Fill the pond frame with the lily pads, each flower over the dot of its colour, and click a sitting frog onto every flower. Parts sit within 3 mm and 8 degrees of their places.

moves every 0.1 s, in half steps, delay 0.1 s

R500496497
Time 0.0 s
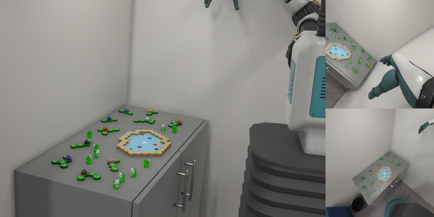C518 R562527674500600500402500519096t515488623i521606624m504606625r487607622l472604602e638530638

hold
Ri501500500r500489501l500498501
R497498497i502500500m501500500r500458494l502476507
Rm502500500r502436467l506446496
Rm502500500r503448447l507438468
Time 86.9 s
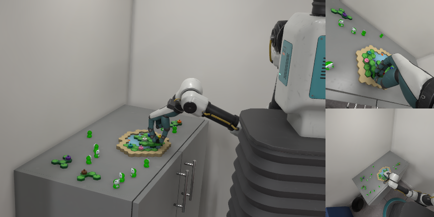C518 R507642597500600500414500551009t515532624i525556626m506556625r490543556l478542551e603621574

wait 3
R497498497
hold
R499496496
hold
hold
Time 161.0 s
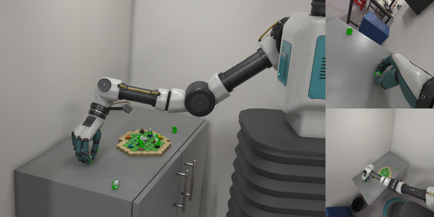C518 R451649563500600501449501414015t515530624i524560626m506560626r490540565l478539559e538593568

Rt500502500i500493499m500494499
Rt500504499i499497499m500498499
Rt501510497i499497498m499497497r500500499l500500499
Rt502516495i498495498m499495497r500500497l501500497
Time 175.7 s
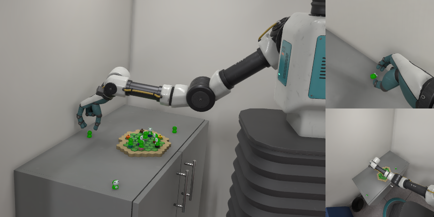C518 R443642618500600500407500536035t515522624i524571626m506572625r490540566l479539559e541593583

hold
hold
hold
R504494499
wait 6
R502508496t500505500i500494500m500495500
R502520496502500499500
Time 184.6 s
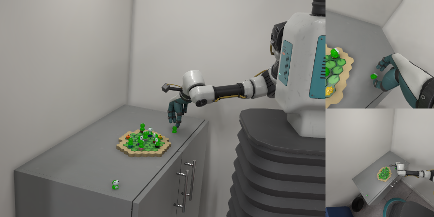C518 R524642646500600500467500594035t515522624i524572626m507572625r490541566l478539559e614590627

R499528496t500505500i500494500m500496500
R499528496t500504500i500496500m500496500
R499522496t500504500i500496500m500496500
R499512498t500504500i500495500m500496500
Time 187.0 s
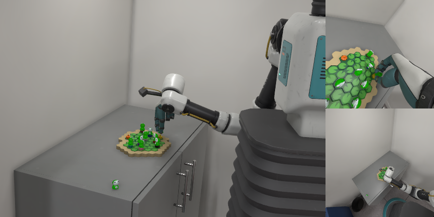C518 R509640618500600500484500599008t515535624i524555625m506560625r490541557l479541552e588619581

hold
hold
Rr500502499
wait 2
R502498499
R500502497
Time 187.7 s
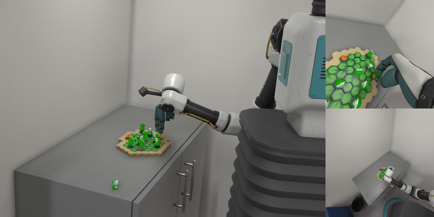C518 R509640618500600500484500599008t515535624i524555625m507560625r490543556l478542551e588619581

R500506497
R500508497
R500508497
R499508498
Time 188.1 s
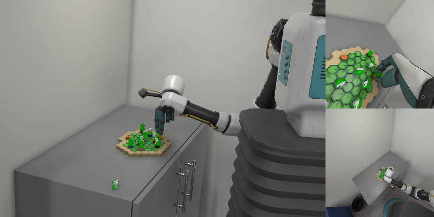C518 R509642618500600500484500599008t515535624i524555625m507560625r490543556l478542551e589619581

R502510499
R502510499
hold
R502506499
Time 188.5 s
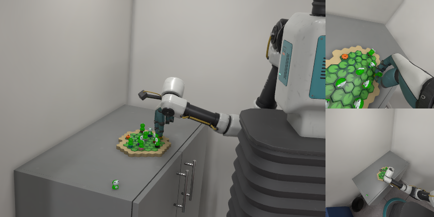C518 R509644618500600500484500599007t515535624i524554625m507560625r490543556l478542551e589619581

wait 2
R502500499t501508498i499496499m500496499
R502498499t500501500i500499500m500499500
R502496499t500498500i500502500m500502500
R502492499t500496500i500504500m500504500
R502484499t500492500i500513500m500510500r500499502l500499501
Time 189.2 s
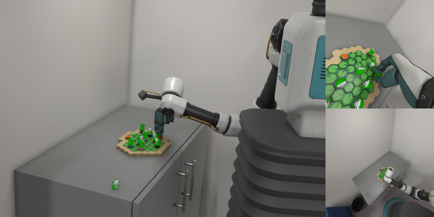C518 R509644618500600500484500599010t515533625i524555626m507560625r490543556l478542551e589619581

R502472499501498502500t500488500i501518500m500514500r500498504l500499503
R506462495501494502500t500491500i500513500m500508500r500496505l501498506
R512458492500486500500t500496500i499506500m500502500r500498506l500499504
R525468489500472500500i499500500r500500504
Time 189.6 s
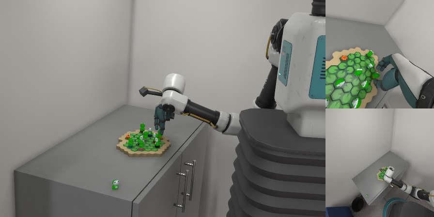C518 R510639618499600500483500598035t515523625i525571625m507573625r490541559l478540554e589619582

R534482487500460500500r500501503l500500502
R531498486500462500500r500500502
R522504489500474500500r500500502
R510504494500488500500r500500502l500500502
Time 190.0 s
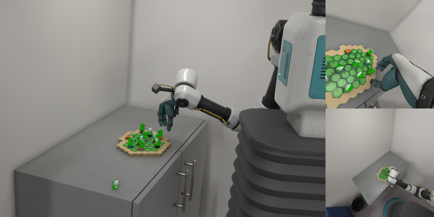C518 R515636616500600500461500592035t515522625i524572625m507571625r490541564l478540557e599618587

hold
R499498498500498500500
Rl501500501
hold
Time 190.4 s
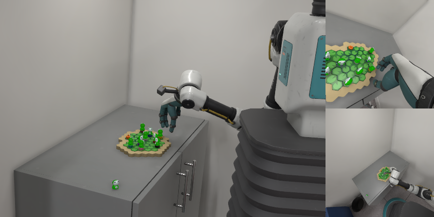C518 R516636615500600500456500590035t515522625i524572625m507571625r490541566l478540559e602618588

Rl501499501 B498500505
B491500519
B481500538
B474500552
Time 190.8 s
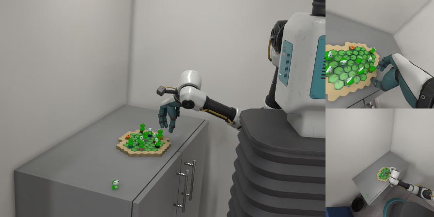C518 R515637614500600500453500589035t515522625i524572625m507571625r490541566l479539560e602618588

B473500555
B476499547
B485499531
hold
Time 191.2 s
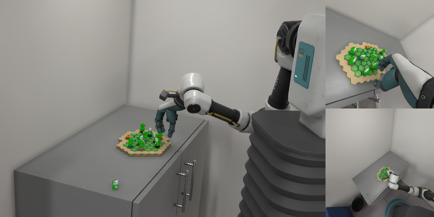C518 R514636600499600500441499581035t515522625i524572625m507571625r490541566l479539560e602618587

hold
hold
hold
hold
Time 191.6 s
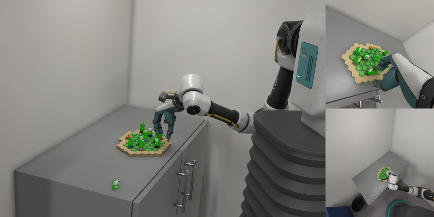C518 R512637598500600500439500579035t515522625i524572625m507571625r490541566l479539560e602618587

hold
hold
hold
hold
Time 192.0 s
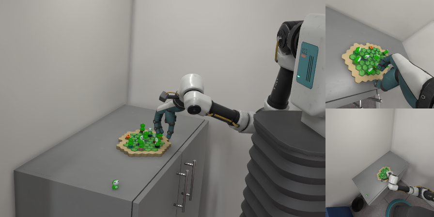C518 R513636598500600500439500580035t515522625i524572625m507571625r490541566l479539560e602618587

R492494485500490500500
R486490469500478500500
R474490443500458500500
R464492420500442500500
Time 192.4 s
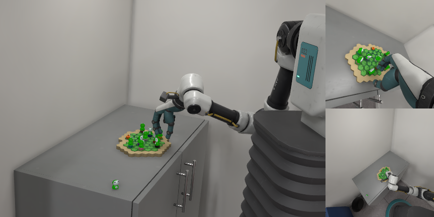C518 R511636596500600500434500575035t515522625i524572625m507571625r490541566l479539560e602618586

R457496405500432500500
R454498402500428500500
R453498400500426500500
R453498400500424500500
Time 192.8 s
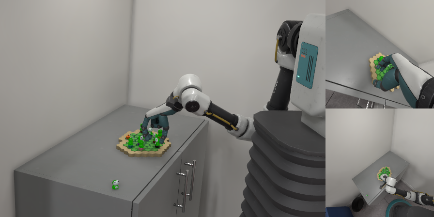C518 R503635579500600500408500540035t515522625i524572625m507571625r490541566l479539560e598621572

R453498400498424501500
R454498402498424501500
R453498398498424501500
R454498399500424500500
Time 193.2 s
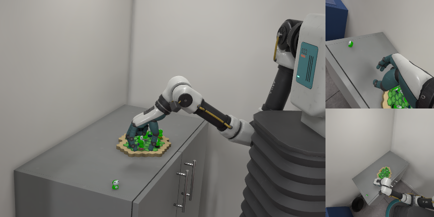C518 R494635559500600500401500489035t515522625i524572625m507571625r490541566l479539560e589621562

R454498399500426500500
R456500401499424498500
R457510405499428498500
R461522412500434500500
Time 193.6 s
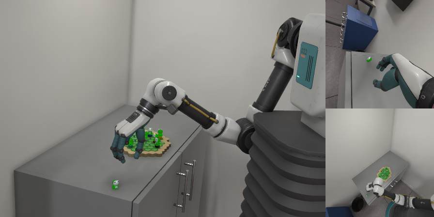C518 R484636539500600500420500441035t515522625i524572625m507571625r490541566l479539560e575616553

R471528433498448501500
R482528455498464501500
R493518480
hold
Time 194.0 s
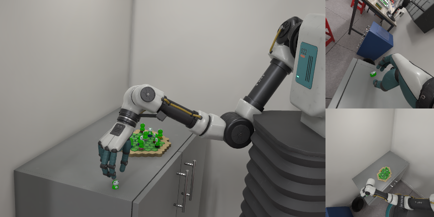C518 R477641525500600500447500415035t515522625i524572625m507571625r490541566l479539560e564610548

R503498500500500500500
hold
hold
hold
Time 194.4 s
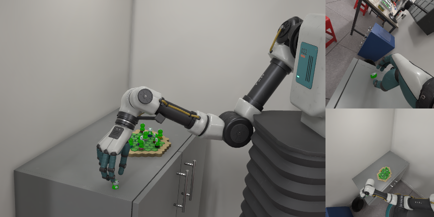C518 R477642524500600500449500414035t515522625i524572625m507571625r490541566l479539560e564610548

R502508499t500506500i500495500m500496500
R503520500501500502500
R503530500t500506500i500495500m500496500
R503528500t500505500i500495500m500496500
R502520499t500505500i500495500m500496501
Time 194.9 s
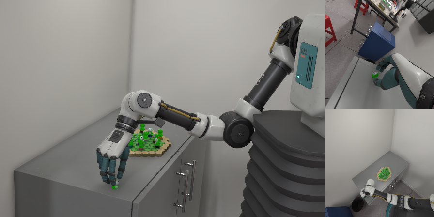C518 R477646524500600500449500414025t515528625i524567625m507568625r490541566l479539560e564610548

R502510499t500505500i500495500m500496500
R502502499t500505500i500494500m500495500
Rt500505500i500494500m500494500
Rt500501500i500496500
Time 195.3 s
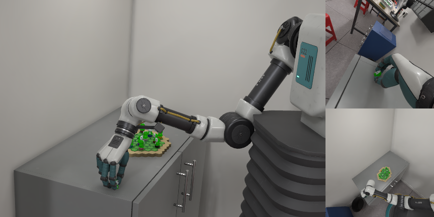C518 R477649524500600500449500414014t515533625i524561626m507563625r490541566l479539560e565611548

Ri500500499m500495500
Rt501507498i499496499m500498499l500500499
Rt502513496i499494498m499497498r500500498l500500498
Rt501514496i499493498r500500497l501500497
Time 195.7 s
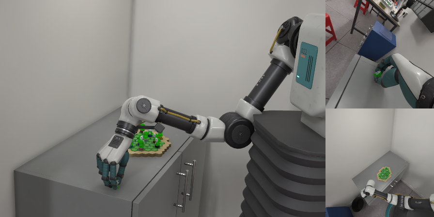C518 R477649524500600500449500414011t515533625i524559626m507559626r490541566l479539560e565611548

R503494500m500496498
R502484509t501511497m500496498r500500497l501500497
R503470524t502511497i498493498r500500497
R504452560l500500497
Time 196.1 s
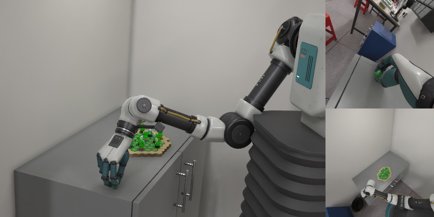C518 R477649525500600500449500414009t514535624i525559626m506559625r490540563l480539557e565611549

R505440594r500500497
R504438624t502512496i498492497m500495498l500500498
R506448635t502514496i498491497r500501497l500501498
R506466641t503515495m500494497
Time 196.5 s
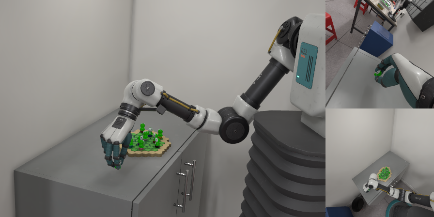C518 R477639542499600501449500414009t514535624i524559626m506559625r491540559l479539554e564611563

R508484639i498491497r499501498
R506494638r499501498l500501499
R505496639
R505498639
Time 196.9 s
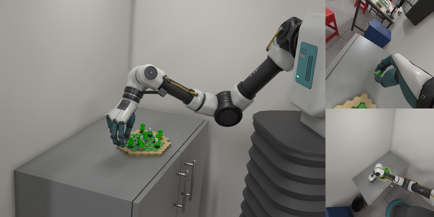C518 R478634570500600501449500414009t514536624i524559626m506559625r490541557l479540552e565605591

R505498639r500502499l500501499
R506506635
R506516625
R505524594
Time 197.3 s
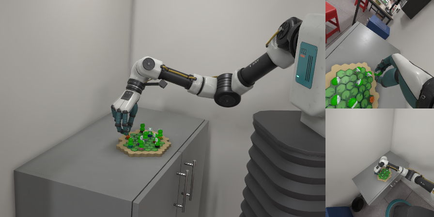C518 R479635599500600500449500414009t514536624i524559626m506559625r490543556l478541551e567594610

R504526563
R504518529
hold
hold
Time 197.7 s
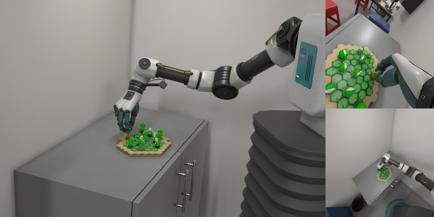C518 R480641613500600500449500414009t514536624i524559626m506559625r490543556l478542551e566590614

R503496497500500500500
hold
hold
hold
